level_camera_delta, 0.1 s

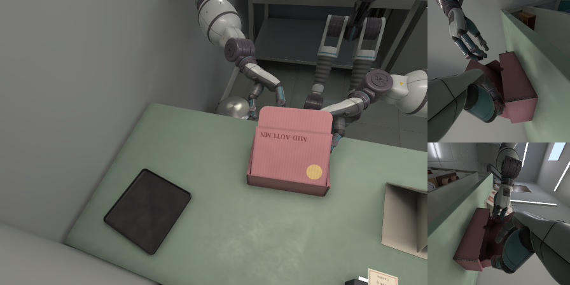R 75 643 532, -24 43 -87, 91 -21 -35, 35, tips 22 30 153, 30 85 155, 6 86 154. L 252 678 409, -25 30 -92, 96 22 -19, 0, tips 21 -52 151, 29 -69 154, 6 -74 154. Base. Camera 1654, -11 82 56, 99 14 0

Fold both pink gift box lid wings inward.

R498495505505501495516t500491500i500509500m500509500 L500500500500500500500t504480491i500515493m500504498 B500500500
